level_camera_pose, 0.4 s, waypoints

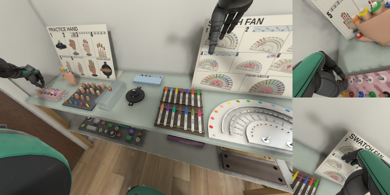R 201 146 371, 0 100 0, 41 0 91, 96, tips 15 -12 123, 21 106 124, 4 106 125, -13 107 122, -28 104 102. L -651 342 496, -18 98 5, 15 8 -99, 0, tips 15 -37 124, 16 -56 125, 7 -44 70, -10 -41 62, -21 -40 56. Camera 403, -7 71 70, 100 10 0
R550537343500600500541500591096t500500500i500500500m500500500r500500500l500500500 L337585374482598505515508401000t500500500i500500500m500500500r500500500l500500500

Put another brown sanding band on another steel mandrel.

L337587374m500500501
